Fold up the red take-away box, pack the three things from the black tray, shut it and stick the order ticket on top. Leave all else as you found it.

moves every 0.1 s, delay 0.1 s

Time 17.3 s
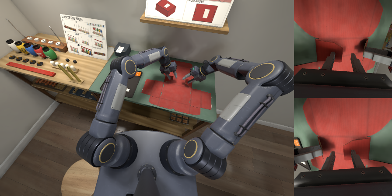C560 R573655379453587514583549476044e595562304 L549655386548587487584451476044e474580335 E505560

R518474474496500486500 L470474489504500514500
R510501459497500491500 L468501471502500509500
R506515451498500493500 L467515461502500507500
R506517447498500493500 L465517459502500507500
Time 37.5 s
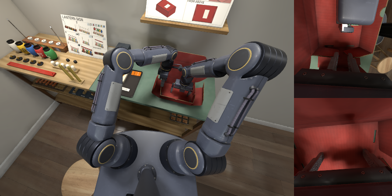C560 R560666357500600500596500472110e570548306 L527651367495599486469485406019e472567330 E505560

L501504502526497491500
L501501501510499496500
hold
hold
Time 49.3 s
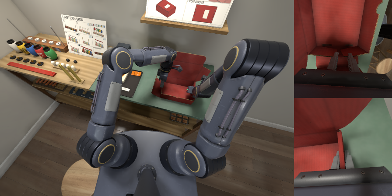C560 R585663362517581556596500471010e563543303 L526652366495599484472483406026e471566330 E505560

R500493502 L499503499
R500493502504500498500
R499497500503501499497
hold
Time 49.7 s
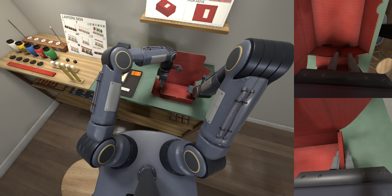C560 R584662361517580557596500472010e562542300 L525652365494599484472483406026e471566329 E505560

R500501501
R500503501
R500507501502500499495
R499511501
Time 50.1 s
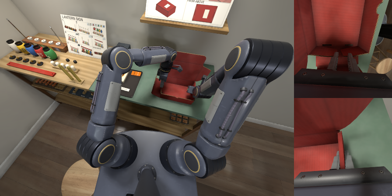C560 R584662361517580558596500472009e563543301 L525652365495599484472483406026e471566329 E505560

R499515500
R500519500
R500520500
hold
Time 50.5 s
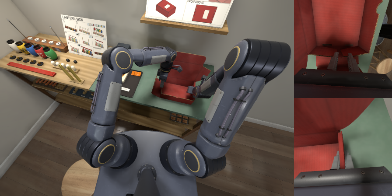C560 R585663362517580558596500473009e564543303 L526652366495599485472484405026e471566330 E505560

hold
R500520500
hold
hold
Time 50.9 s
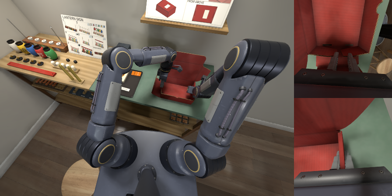C560 R585663362517580558596499473009e563543303 L526652366495599485472484405026e471566330 E505560

hold
hold
R500501501500500500500
hold
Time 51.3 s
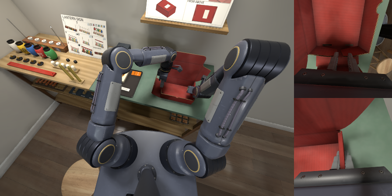C560 R585663362517580558596499473009e563543303 L526652366495599485472484405026e471566330 E505560

R500501501
hold
hold
R499499499500500500500
hold
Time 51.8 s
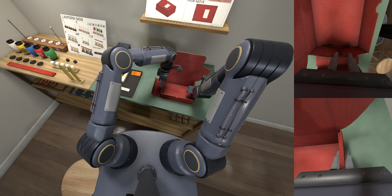C560 R584663362516580558596500474009e563543301 L525652365495599484472483406025e471566329 E505560

hold
hold
R500500499500500500510
R500500499500500500504
hold
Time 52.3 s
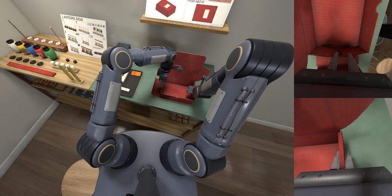C560 R584663361516580558597500474009e564543301 L525652365495599484472483406025e471566329 E505560

hold
hold
hold
R499502499
R499510499502501499500
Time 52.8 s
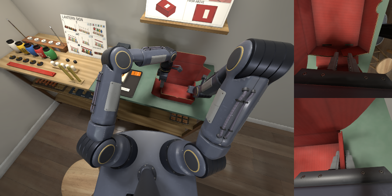C560 R584663361516580557596500474013e564543300 L525652365495599484472483406025e471566329 E505560

R500519499503502499500
R500520498502502500500
R500520498
hold
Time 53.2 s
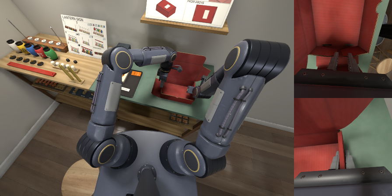C560 R585664362516580557596500473013e565544303 L526652366495599485472484406025e471566330 E505560

hold
hold
hold
R501517500505502498494
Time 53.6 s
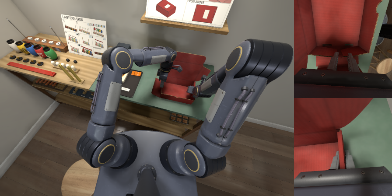C560 R585664362515582556596500473013e565544302 L526652366495599485472484406025e471566330 E505560

hold
hold
R500516500
hold
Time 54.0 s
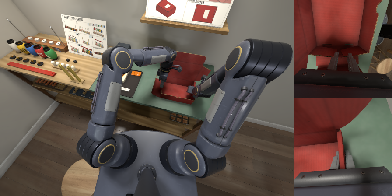C560 R585664362516582555596500472010e565544302 L526652366495599485472484406025e471566330 E505560

hold
R500517500506501498497
R500517500506501498497
R500517500505502498497
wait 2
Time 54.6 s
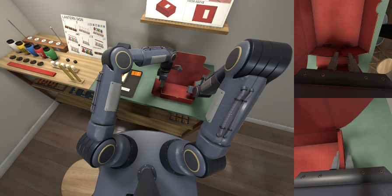C560 R585664362516582555596500473009e564544302 L526652366495599485472484406025e471566330 E505560

hold
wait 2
R500513500 L500491499499500500531
R500509500 L500479500498499500500
R500505500 L499470501496492497500
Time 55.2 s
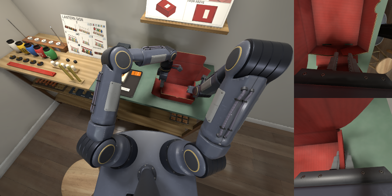C560 R584664361516582555596500473009e564543302 L525649365495599484472483406026e471566329 E505560

R500502500 L497470502492485495500
R500501500 L491472506487478492500
L487477509484474490500
L481483514483471490500
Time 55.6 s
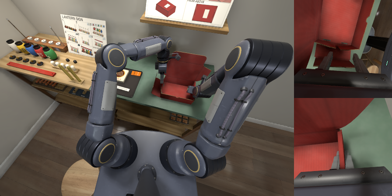C560 R584663361517581556596500472009e563543301 L523638367509595471493471405056e466564329 E505560

L479489516484472490500
L477494517484471490500
R499503501504501499500 L477498516484472490500
L477504516484472490500
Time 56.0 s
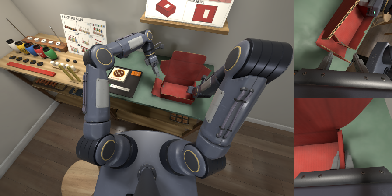C560 R584663361517581556596500472009e563543301 L515633374537583459526448418056e452568333 E505560

L478510515483472490500
L485518510483472490500
L492524505484472490500
L497528501484471490500
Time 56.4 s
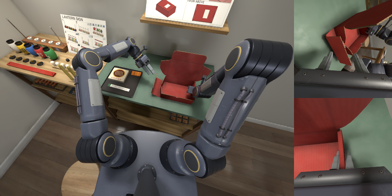C560 R584663361517581556596500472009e563543301 L507639380565565462544426449056e438574335 E505560

L501528499485473490500
L503528497488477492500
L505528496491482494500
L512523495496489497500
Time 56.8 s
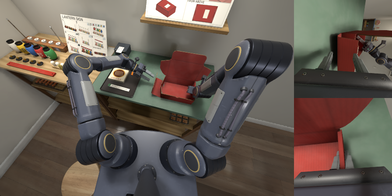C560 R585663361517581556596500472009e564543301 L508651379584549479547413483056e425580335 E505560

L521516494500494498500
L524508493502496499500
L524503492502496500500
L523495493503496501500
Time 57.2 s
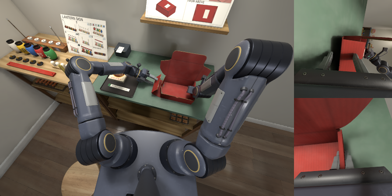C560 R584663361517581556596500472009e564543301 L516657377587547487545412489056e424584336 E505560

L523490493503496503500
L520488494505496508500
L517489495507497515500
L516491495507498519500
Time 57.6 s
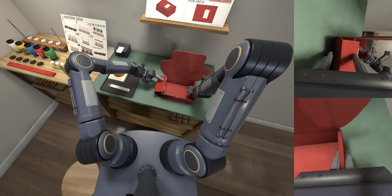C560 R585663361517581556596500472009e564543301 L525653375584554495553416486056e428577335 E505560

L517493495507498522500
L517497494508498524500
L517499494508499524500
L515501495507499523500
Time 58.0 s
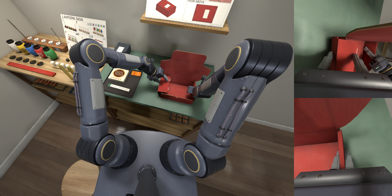C560 R584663361517581556596500472009e563543301 L531651373562578504577440480057e448559327 E505560

L513503496506500521500
L508506497505500520500
L503509498506500519492
L499511500510499517500
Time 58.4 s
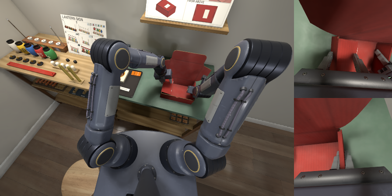C560 R584663361517581556596500472009e563543301 L535653372535593512592468476057e472552317 E505560

L495513503514498516480
L492512506518497514500
L493510507522498511477
L494510508523499504500
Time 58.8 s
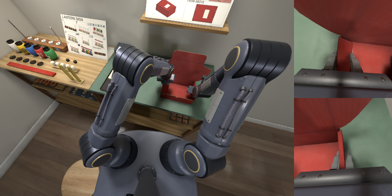C560 R585664361517582555596500471009e563543301 L533657374514593534597495475031e490551306 E505560

R498502501 L496509509521500498490
L495511508515500497490
L495513506510499498490
L496513504
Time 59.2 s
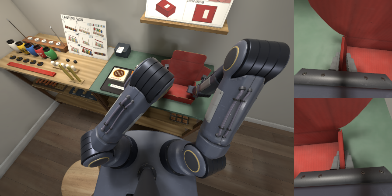C560 R585664362517582554596500471009e563543302 L532658377516581557597499474015e502553295 E505560

L498513503
L498514502
L498516501500499501497
L498518500
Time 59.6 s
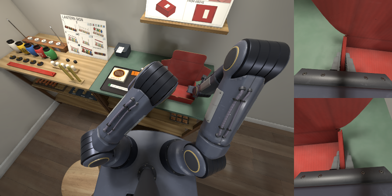C560 R585664361517582555596500471009e563543302 L532661378517579559597499474012e505555294 E505560

L498520499500499502497
L498520499501499501500
L498521500503499501500
L498520501504499500500
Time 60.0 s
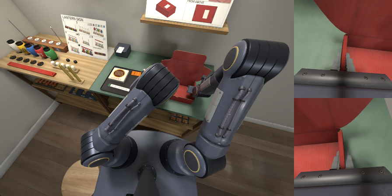C560 R585664362517582555596499471009e563543303 L532662378517578560597499474011e506557295 E505560

L499519501504499500500
hold
L499517501504500500500
hold
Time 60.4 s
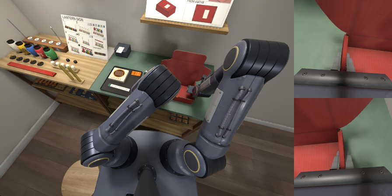C560 R585664362517582555596499471009e563543303 L532663379516578561597499475010e508558294 E505560

hold
R498497501506499499513 L499507500503499500512
R498493501 L499498500
R498492501 L499495501
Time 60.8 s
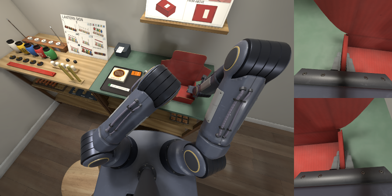C560 R585663361517582555596500471009e563543301 L531662378516578561597500475010e507557294 E505560

L499497500
hold
hold
hold
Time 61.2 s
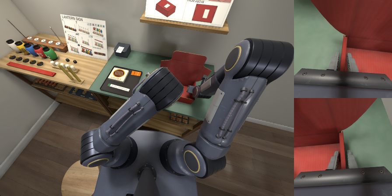C560 R584662361517579559596500471022e562542300 L531661378516576563597500475022e508557291 E505560

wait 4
R499500500
L498501500
hold
hold
hold
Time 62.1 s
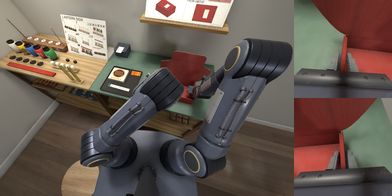C560 R584662362517579559596500471022e562543301 L531661378516576563597500476022e509558291 E505560

L499505499
L499509499
L499514499
L498517500
L498517500
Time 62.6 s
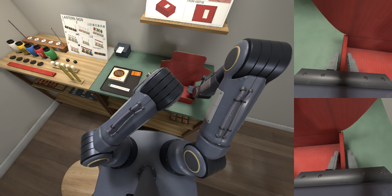C560 R584662362517579559596500471022e562543301 L532662379516576563597500475022e509558292 E505560

hold
hold
hold
L498507501
